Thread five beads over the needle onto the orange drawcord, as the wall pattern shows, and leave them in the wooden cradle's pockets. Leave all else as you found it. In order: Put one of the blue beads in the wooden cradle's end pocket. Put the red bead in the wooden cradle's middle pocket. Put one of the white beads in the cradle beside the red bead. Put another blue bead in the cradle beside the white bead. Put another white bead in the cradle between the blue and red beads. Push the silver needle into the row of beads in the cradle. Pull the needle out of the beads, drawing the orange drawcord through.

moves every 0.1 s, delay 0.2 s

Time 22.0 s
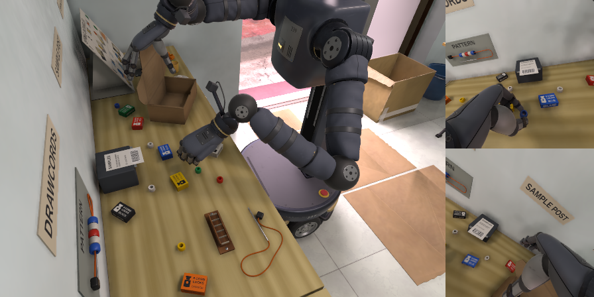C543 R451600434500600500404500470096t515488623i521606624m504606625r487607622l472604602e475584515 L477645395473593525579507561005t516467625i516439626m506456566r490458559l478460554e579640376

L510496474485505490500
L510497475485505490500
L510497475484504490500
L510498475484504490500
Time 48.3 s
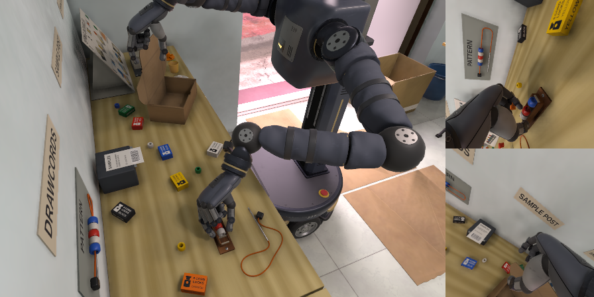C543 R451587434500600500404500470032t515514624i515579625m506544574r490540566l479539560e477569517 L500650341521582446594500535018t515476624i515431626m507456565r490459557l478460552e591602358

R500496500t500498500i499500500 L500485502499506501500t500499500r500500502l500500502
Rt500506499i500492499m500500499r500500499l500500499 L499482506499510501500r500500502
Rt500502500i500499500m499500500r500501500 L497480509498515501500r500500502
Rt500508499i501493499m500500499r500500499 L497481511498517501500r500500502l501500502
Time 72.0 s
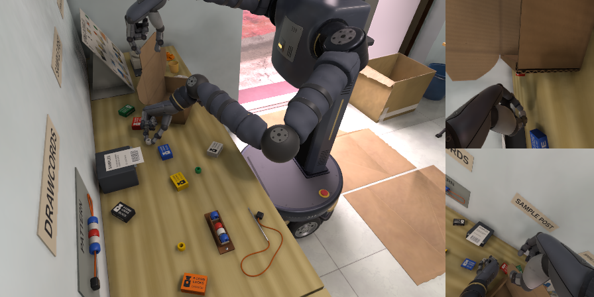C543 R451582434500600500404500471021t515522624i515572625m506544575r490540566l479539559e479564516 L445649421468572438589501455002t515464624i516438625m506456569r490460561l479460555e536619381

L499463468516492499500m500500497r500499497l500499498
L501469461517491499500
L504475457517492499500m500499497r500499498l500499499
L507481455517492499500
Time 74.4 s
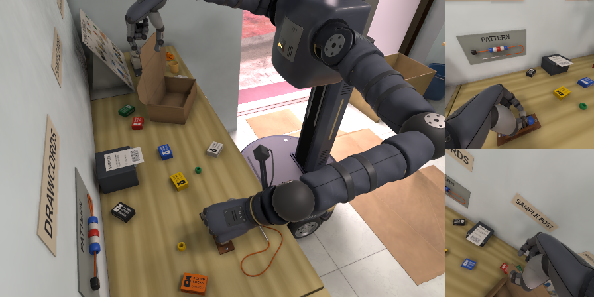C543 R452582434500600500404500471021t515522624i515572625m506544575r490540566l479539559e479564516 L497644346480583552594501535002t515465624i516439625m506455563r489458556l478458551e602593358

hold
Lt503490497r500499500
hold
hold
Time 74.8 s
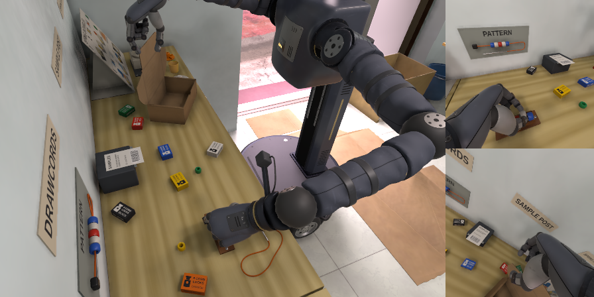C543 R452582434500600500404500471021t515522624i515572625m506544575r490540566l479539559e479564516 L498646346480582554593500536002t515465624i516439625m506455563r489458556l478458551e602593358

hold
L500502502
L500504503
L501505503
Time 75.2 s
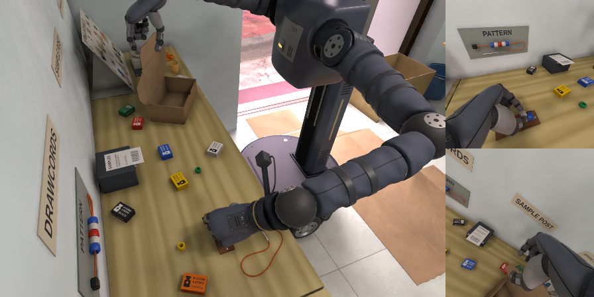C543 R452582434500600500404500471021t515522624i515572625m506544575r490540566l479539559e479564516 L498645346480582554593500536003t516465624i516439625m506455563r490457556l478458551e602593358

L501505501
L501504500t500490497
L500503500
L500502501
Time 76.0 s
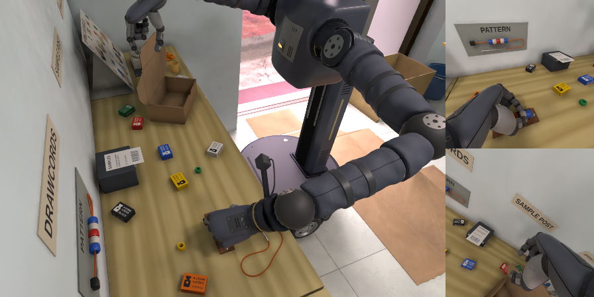C543 R452582434500600500404500471021t515522624i515572625m506544575r490540566l479539559e479564516 L498649347480582554593500536002t515465624i516439625m506455563r490457556l478458551e602594358

Lt501495499i501504499
Lt501500500i500501500
Lt500501500i500499500
Lt500503500i500497500
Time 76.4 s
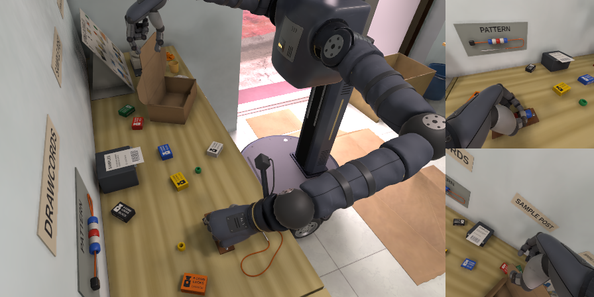C543 R452582434500600500404500471021t515522624i515572625m506544575r490540566l479539559e479564516 L498649347480582554593500536003t515465624i516439625m506455563r490457556l478458551e602594358

Lt500503500i500496500
Lt500509500i500492500m500500502r500501502l500501501
Lt500510500i499493500m500501507r501503503l501503503
Lm500502508r500501505l500501504
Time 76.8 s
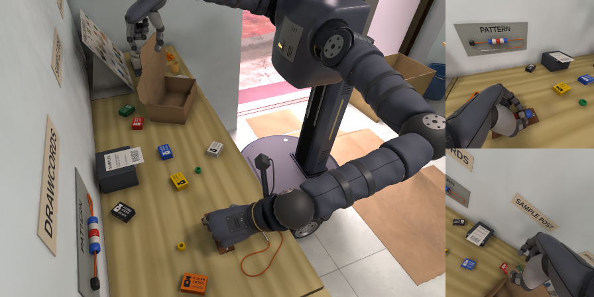C543 R452582434500600500404500471021t515522624i515572625m506544575r490540566l479539559e479564516 L498649347480582554593500536008t515469624i516435625m506455563r490457556l478458551e602594358

Lm500501507r500501503l501501503
Li500499500m500500505r500500502l500499504
Lm500500502r500499504l501501504
Lm500500502r500500504l501501504
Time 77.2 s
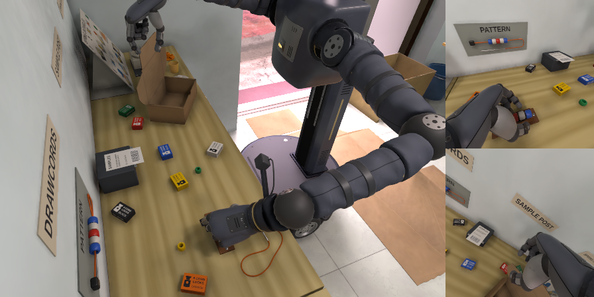C543 R452582434500600500404500471021t515522624i515572625m506544575r490540566l479539559e479564516 L498649347480582554593500536019t515477624i515429625m506457571r490459560l478460555e602594358

L500499500
L500498500
L500495500499500500500r500501501
L500491501498500500500
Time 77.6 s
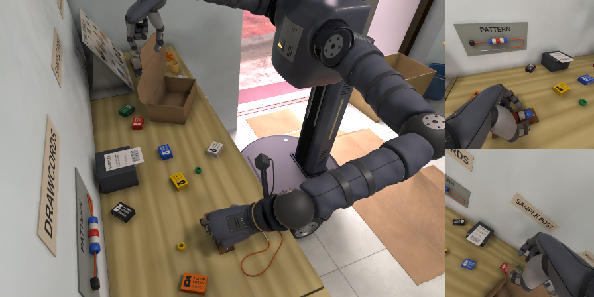C543 R452582434500600500404500471021t515522624i515572625m506544575r490540566l479539559e479564516 L498648347480582554593500536020t515478624i515428625m506457574r490459565l479461559e602594358

L502487501495499499500r500501501
L505485500492499498500r500500501
L508484500490499497500
L510485499489499497500
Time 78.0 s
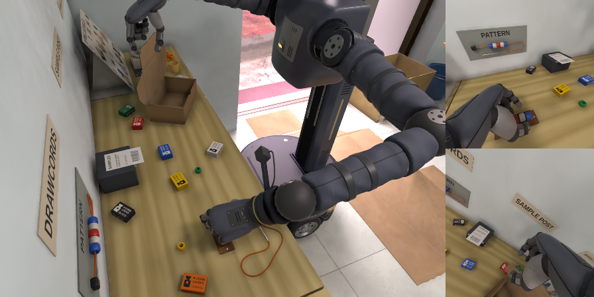C543 R451582434500600500404500471021t515522624i515572625m506544575r490540566l479539559e479564516 L498645347480585549593501536020t515478624i515428625m506457574r490460565l479461559e604591358

L510488499489499497500
L508492500491499497500
L505494500494500498500
L503497500
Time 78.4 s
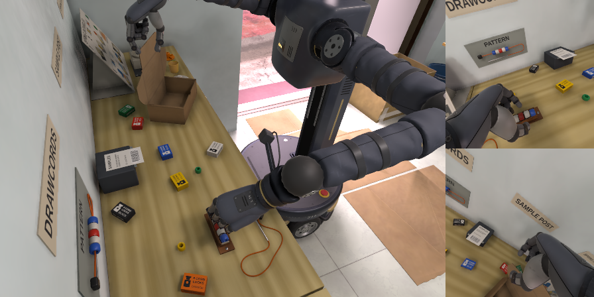C543 R452582434500600500404500471021t515522624i515572625m506544575r490540566l479539559e479564516 L503639346483592535593503537020t515478624i515428625m506457574r490460566l479461559e608582360

L501499499499500499500
hold
hold
hold
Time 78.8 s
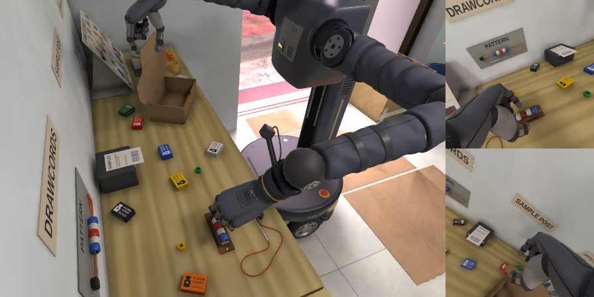C543 R452582434500600500404500471021t515522624i515572625m506544575r490540566l479539559e479564516 L504638346485594531593503537020t515478624i515428625m506457574r490460566l479461559e609579360

Lt500501500i500498500
Lt499508502i499490502
Lt499520501i499478501
Lt500529499i500472498
Lt501526497i501477497
hold
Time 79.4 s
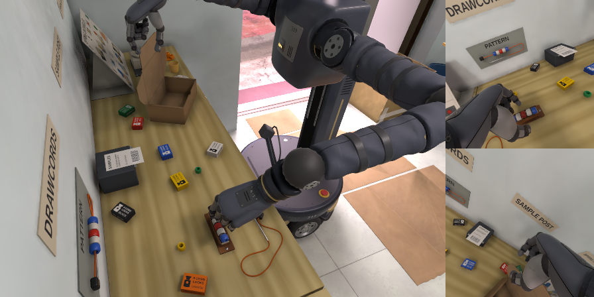C543 R452582434500600500404500471021t515522624i515572625m506544575r490540566l479539559e479564516 L504638346485594531593502537041t514491626i514412627m506457574r490460566l479461559e609579360

hold
hold
hold
hold
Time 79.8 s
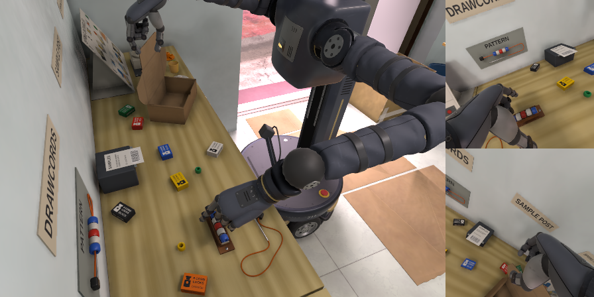C543 R452582434500600500404500471021t515522624i515572625m506544575r490540566l479539559e479564516 L504638346485594531593502537071t515512623i515394624m506457574r490460566l479461559e609579360

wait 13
Lt500498501i500503501
L501500501t500486502i500514502
Lt500484500i500517499e501501500
L503501500499500500500t500488501i500514496
L505502499498500500500t500494500i500511487
L508503499497499499500i500511484
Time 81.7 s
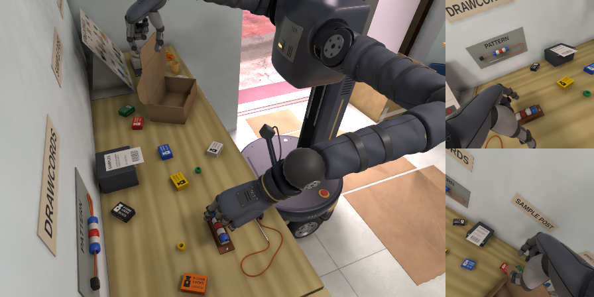C543 R452582434500600500404500470021t515522624i515572625m506544575r490540566l479539559e479564516 L504638346485594531593502537051t515500624i515410625m506457574r490460566l479461559e610579360

L509503499497499499500t500501497i501510487
L510503498496500499500t500497494i501510494
L511504498496500499500t500491487i501509499
L511503497496499499500t501489483i502512500
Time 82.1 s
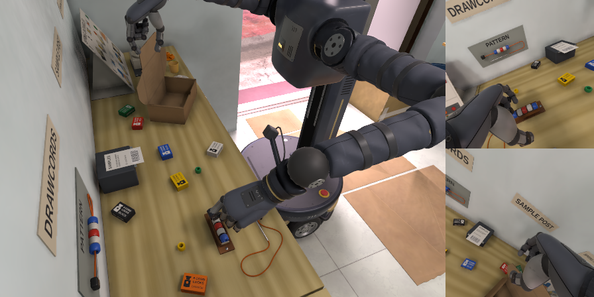C543 R452582434500600500404500471021t515522624i515572625m506544575r490540566l479539559e478564516 L507639345486595527592503538041t515496625i516423609m506457574r490460566l479461559e611576361

L511503498496499499500t501490487i501507500
L511503498496500498500t501491493i501505500
L511504498496500498500t501490498i500503500
L511504498496500499500t501489499
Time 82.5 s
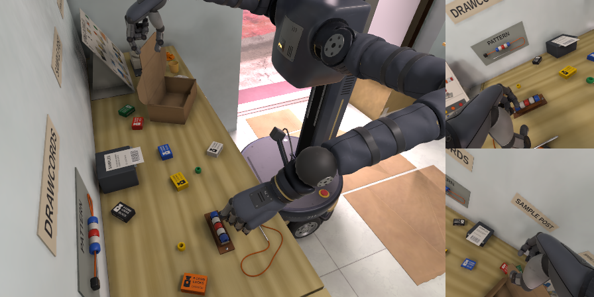C543 R452582434500600500404500471021t515522624i515572625m506544575r490540566l479539559e478564516 L512641344487597521592504539023t516484608i518435608m506457574r490460566l479461559e613571363

L511505498496500499500t501491500
L511505498495499499500t500499500i500502500
L510505498496499499500t500501499i501504498m500500499r500500498l500500499
L510506498496500499500t500498500i500501500m500500501r499500500l500500501
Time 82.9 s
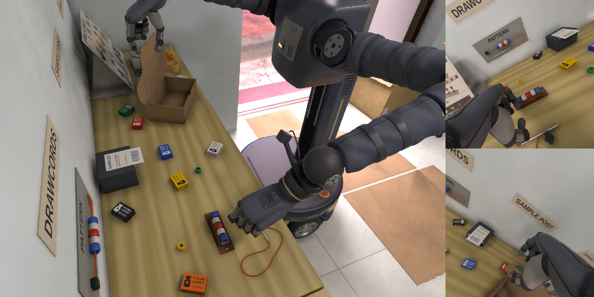C543 R452582434500600500404500471021t515522624i515572625m506544575r490540566l479539559e479564516 L516643342489598515592505538010t517472606i518438608m506457574r490460566l479461559e615567364

L510506498496500498500i500499500r500500501
L510507498496499498500t500496500r500500501l500500501
L509507498496499499500t500500499i500501500m500499500
L509507499496500499500t500498499i500504499m500500498r500500498l500500498
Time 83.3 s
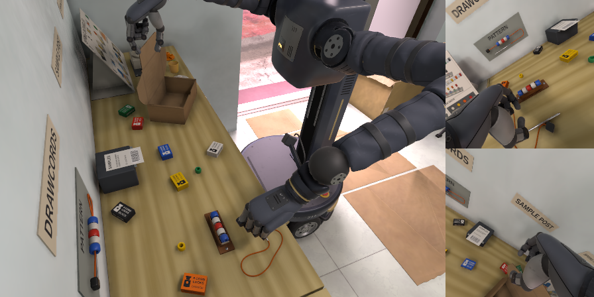C543 R452582434500600500404500471021t515522624i515572625m506544575r490540566l479539559e479564516 L521646341490599509592505539007t517470607i518440607m507457574r490460566l479461560e616562366

L509508499496500499500t500499500i500501500m500499500r500500499l500500499
L507509499496500499500i500498501r500500501
L506509499496500499500m500500501r500500501l501500501
L504507499497499499500
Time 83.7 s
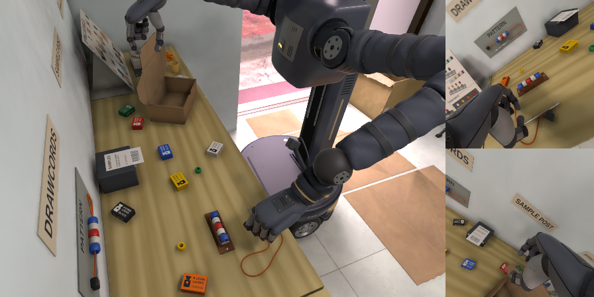C543 R452582434500600500404500471021t515522624i515572625m506544575r490540566l479539559e479564516 L525649340492600503592506539004t517468606i518441607m507457573r490460565l478461559e615559367

L502506500498499499500
L501503500498500499500
hold
L500500501
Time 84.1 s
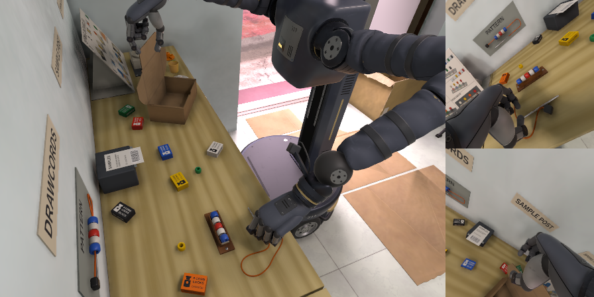C543 R452582434500600500404500471021t515522624i515572625m506544575r490540566l479539559e479564516 L527652340493600498592507540005t517468606i518438608m507457574r490460566l479461560e615560367

hold
hold
L500500500
hold
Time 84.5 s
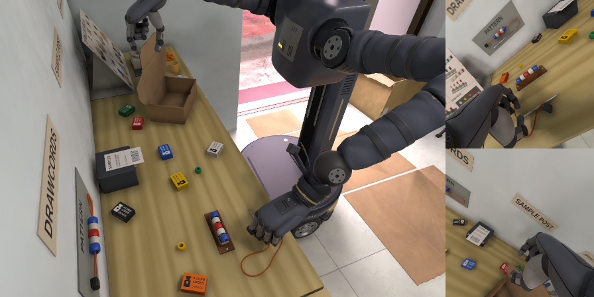C543 R452582434500600500404500471021t515522624i515572625m506544575r490540566l479539559e479564516 L527653340494600497592507539005t517468606i518438608m507457574r490460566l479461560e615560366

L500502500
L500505499
L500508498
L500509498
L500509499
L500509500500501500500
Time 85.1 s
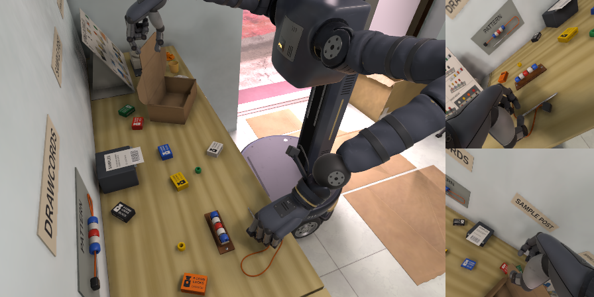C543 R452582434500600500404500471021t515522624i515572625m506544575r490540566l479539559e479564516 L527655339494600497592507539005t517468606i518438608m507457574r490460566l479461560e615562366

L500507500
L500504500500500500500
L500502500
hold
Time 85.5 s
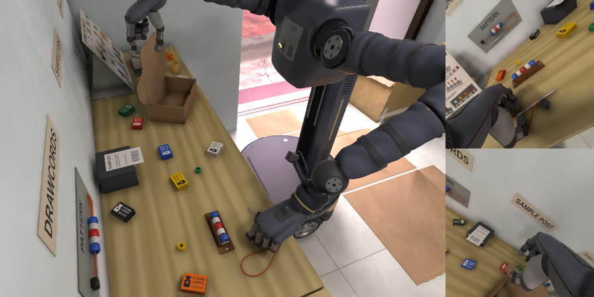C543 R452582434500600500404500471021t515522624i515572625m506544575r490540566l479539559e479564516 L527659339494600497592507538005t517468606i518438608m507457574r490460566l479461560e615565365

hold
Lt500496501i500505500
hold
Li500505500
Lt501498500i501505500
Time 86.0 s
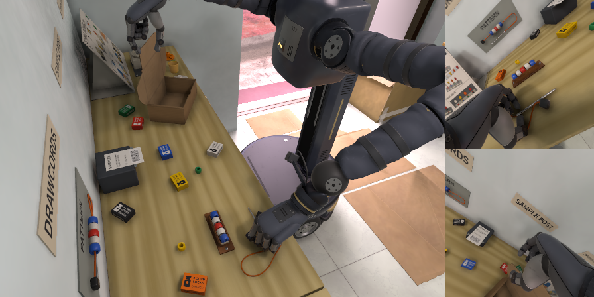C543 R452582434500600500404500471021t515522624i515572625m506544575r490540566l479539559e478564516 L527659339494600497592507539002t517466606i518440608m507457574r490460566l479461560e615565365

Li501505500
Lt501502500i501505499
Lt500504500i500505499
Li500504499
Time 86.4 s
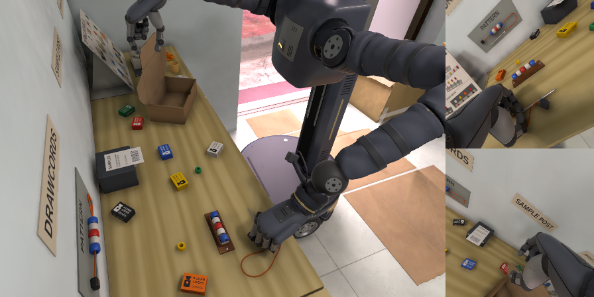C543 R452582434500600500404500471021t515522624i515572625m506544575r490540566l479539559e478564516 L527659339494600497592507539000t518463606i519447608m507457574r490460566l479461560e615565365

Li501504499
Lt500498500i500501499
Lt500495499i500502498m500500497r500500497l500500498
hold
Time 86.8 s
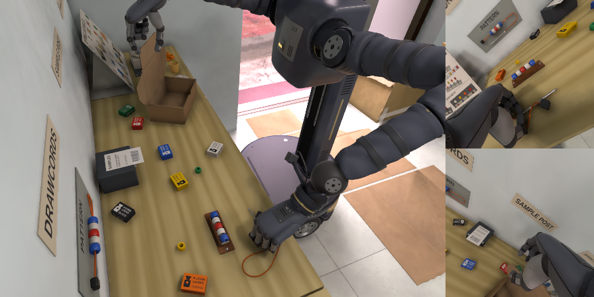C543 R451582434500600500404500471021t515522624i515572625m506544575r490540566l479539559e479564516 L527659339494600497592507539000t518466605i520450607m507457574r490460566l479461560e615565365

Lm500500497r500500497l501500497
L500500500i501504498m500500497r500500497l501500497
L500498500m500500497r500500497
L500495500m500500497r500500497l500500498
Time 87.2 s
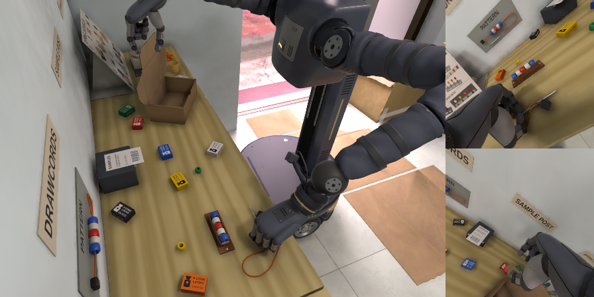C543 R452582434500600500404500471021t515522624i515572625m506544575r490540566l479539559e479564516 L527659339494600497592507539000t517464605i519450607m507457571r490460563l479461557e615565365

L500492500t500496499m500500497r500500497l500499498
L500491500
L500493500m500500497r500499498l500499498
hold
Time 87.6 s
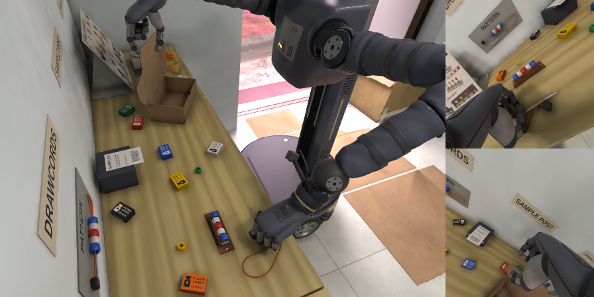C543 R452582434500600500404500471021t515522624i515572625m506544575r490540566l479539559e479564516 L527657339494600497592507539000t517464606i520450607m507456568r490460560l479461554e615564365

hold
Lm500499499r499499499l500499499
hold
L500499499
L500497496
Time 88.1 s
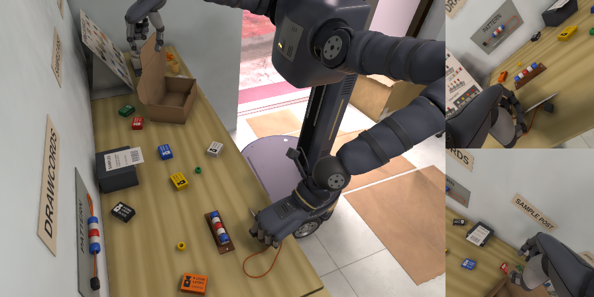C543 R452582434500600500404500471021t515522624i515572625m506544575r490540566l479539559e479564516 L527655339494600497592507539000t517464606i520450608m507456564r490459558l478459552e615562366

L500496490
L499495483
L498494474
L496494467500500499500
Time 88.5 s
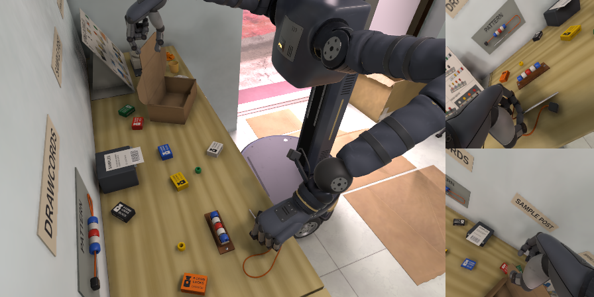C543 R452582434500600500404500471021t515522624i515572625m506544575r490540566l479539559e479564516 L527654336494600497592507539000t517464606i520450608m507456564r490459557l478459552e613560366

L493494464
L489495464501501499500
L485495466501502498500
L480496469501502497500
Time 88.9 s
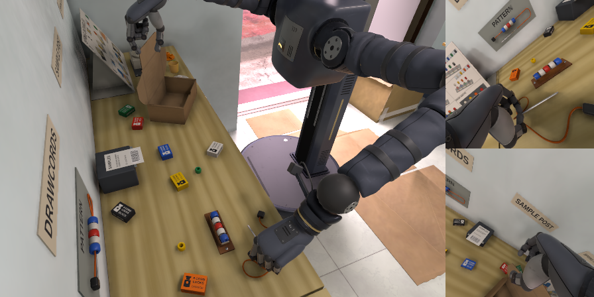C543 R452582434500600500404500470021t515522624i515572625m506544575r490540566l479539559e478564516 L524651320495600498592505538000t517464606i520450608m507456564r490459557l478459552e612571362

L479497473500501497500
L482498479500501498500
L487498485500501498500
L491498491
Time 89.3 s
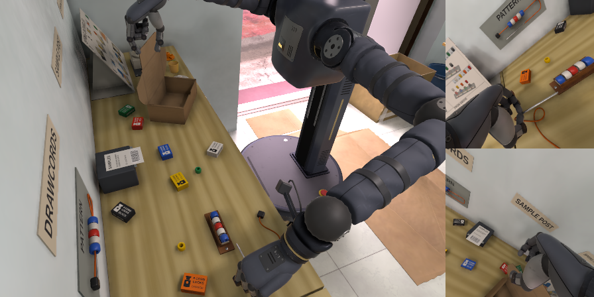C543 R451582434500600500404500471021t515522624i515572625m506544575r490540566l479539559e479564516 L516650309498600500593502536000t517464606i520450608m507456564r490459557l478459552e606585359

hold
L499499499
hold
hold
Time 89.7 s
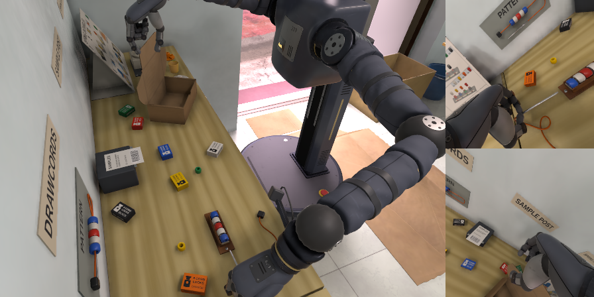C543 R452582434500600500404500471021t515522624i515572625m506544575r490540566l479539559e479564516 L513650306500600500593500536000t517464606i520450608m507456564r490459557l478459552e601595358

hold
L499502501502500501500
L499504502504501501500
L498506504507501502500
L496507506508501504500
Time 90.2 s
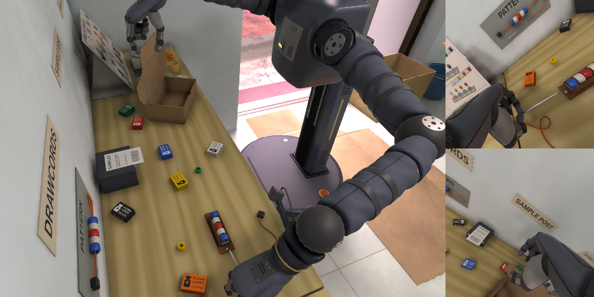C543 R452582434500600500404500471021t515522624i515572625m506544575r490540566l479539559e479564516 L513650306499600502593500535000t517464606i520450608m507456564r490459557l478459552e600595358

L496507508508501504500
L496506510507501503500
L495504511504501501500
L494502513502501500500
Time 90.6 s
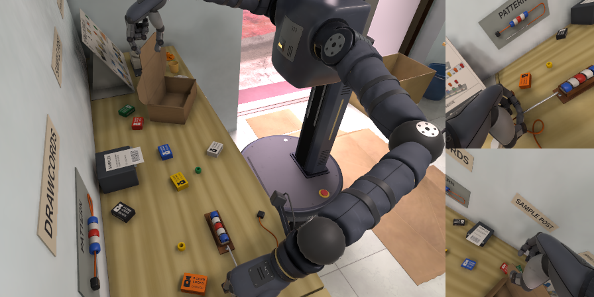C543 R452582434500600500404500471021t515522624i515572625m506544575r490540566l479539559e479564516 L511653309495599513594501534000t517464606i520450608m507456564r490459557l478459552e599598358

L494500515
L495499515
L495500516
L493500517
